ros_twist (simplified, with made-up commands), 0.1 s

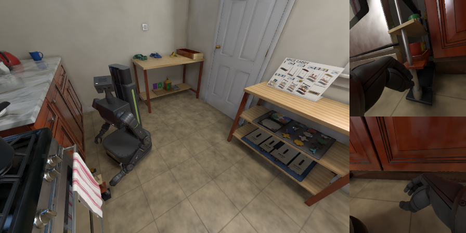R 189 -311 142, 41 58 -71, 82 -57 0, 24, tips 13 21 104, 18 58 106, 3 58 105, -11 58 103, -23 60 91. L 391 214 129, 54 -43 -73, -84 -26 -47, 4, tips 13 -31 104, 18 -47 105, 3 -48 105, -10 -48 102, -23 -49 92. Base. Camera 561 1004 1319, -67 -44 -60, -55 83 1

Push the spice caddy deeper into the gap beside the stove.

right_twist: {linear: {x: 0.000, y: 0.000, z: 0.000}, angular: {x: 0.00, y: 0.00, z: 0.00}}
right_gripper: {position: 0.024}
right_thumb: {thumb_x: 0.000, thumb_y: 0.000, thumb_z: 0.000}
right_index: {index_x: 0.000, index_y: 0.000, index_z: 0.000}
right_middle: {middle_x: 0.000, middle_y: 0.000, middle_z: 0.000}
right_ring: {ring_x: 0.000, ring_y: 0.000, ring_z: 0.000}
right_little: {little_x: 0.000, little_y: 0.000, little_z: 0.000}
left_twist: {linear: {x: 0.065, y: -0.028, z: 0.000}, angular: {x: 0.00, y: 0.00, z: 0.00}}
left_gripper: {position: 0.004}
left_thumb: {thumb_x: 0.000, thumb_y: 0.000, thumb_z: 0.000}
left_index: {index_x: 0.000, index_y: 0.000, index_z: 0.000}
left_middle: {middle_x: 0.000, middle_y: 0.000, middle_z: 0.000}
left_ring: {ring_x: 0.000, ring_y: 0.000, ring_z: 0.000}
left_little: {little_x: 0.000, little_y: 0.000, little_z: 0.000}
cmd_vel: {linear: {x: 0.000, y: 0.000}, angular: {z: 0.00}}
